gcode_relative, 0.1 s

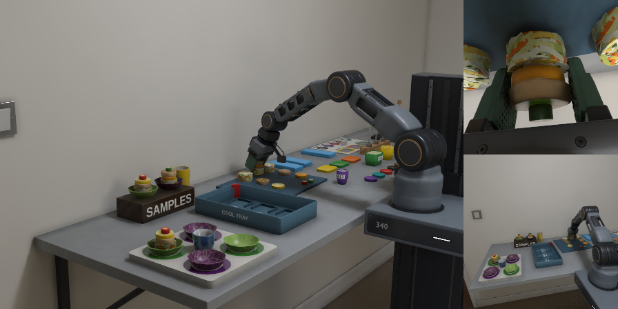R -36 -649 52, 0 -44 -90, 100 0 0, 50. Base. Camera 1761 632 609, -77 -59 -23, -61 79 1

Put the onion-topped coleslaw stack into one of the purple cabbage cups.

G91 G1 X3.9 Y1.6 Z7.8 A0.0 B0.0 C0.0 S48.5
